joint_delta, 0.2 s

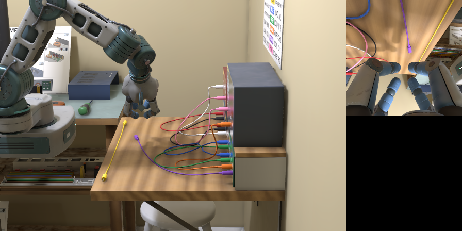R joints 92 -86 25 107 -53 42 -108, 401 14 112, -6 60 -80, -76 49 42, 28, tips 0 -24 157, 24 0 158, 0 24 157, -24 0 158. Torso joints 551. Base. Camera 567 -1697 604, -4 96 -29, 100 3 -2

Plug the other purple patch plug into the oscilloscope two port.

R483475530511514492447499i500500500m500500500r500500500 B500500500
